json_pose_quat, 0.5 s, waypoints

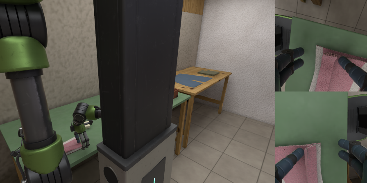R 370 -50 35, -9 0 -100, -99 5 9, 63, tips 0 -40 146, 12 39 147, -12 39 147. L 389 185 34, -9 1 -100, 99 12 -9, 63, tips 0 41 146, 12 -39 147, -12 -40 147. Base. Camera -395 333 665, 62 -70 -35, -75 -67 2
{"right": {"position": [0.370, -0.050, 0.035], "rotation": [0.032, 0.689, -0.724, -0.030], "gripper": 0.063, "thumb": [0.000, -0.040, 0.146], "index": [0.012, 0.039, 0.147], "middle": [-0.012, 0.039, 0.147]}, "left": {"position": [0.389, 0.185, 0.034], "rotation": [0.036, -0.661, -0.749, 0.026], "gripper": 0.063, "thumb": [0.000, 0.041, 0.146], "index": [0.012, -0.039, 0.147], "middle": [-0.012, -0.040, 0.147]}, "base": [0.000, 0.000, 0.000]}

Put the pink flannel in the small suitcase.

{"right": {"position": [0.367, -0.051, 0.039], "thumb": [0.000, -0.041, 0.146]}, "left": {"position": [0.394, 0.182, 0.025], "thumb": [0.000, 0.040, 0.146], "middle": [-0.012, -0.039, 0.147]}}
